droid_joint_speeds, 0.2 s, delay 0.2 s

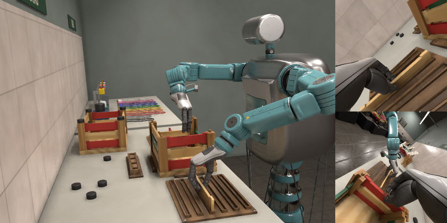R joints 103 6 -91 79 107 -51 -22, 478 127 1028, 4 6 -100, 1 100 6, 9, tips 15 35 125, 21 60 125, 4 60 126. L joints 109 77 -126 121 34 -44 73, 484 352 893, 10 0 -99, -99 -1 -10, 5, tips 15 -36 126, 21 -56 126, 4 -56 126. Torso joints 290. Base. Camera 735 1334 1338, -15 -97 -19, -98 17 -5

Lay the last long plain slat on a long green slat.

[0.26, 0.81, -0.41, 0.99, -0.78, 0.35, 1.35, 0.80, 0.000, 0.000, 0.000, 0.000, -0.006, 0.000, 0.000, 0.001, -0.005, 0.11, 0.17, 0.33, 0.17, 0.48, -0.26, -0.44, 1.00, 0.000, -0.009, -0.002, -0.002, 0.005, -0.001, 0.000, 0.000, 0.000, -0.004, 0.000, 0.000, 0.00]
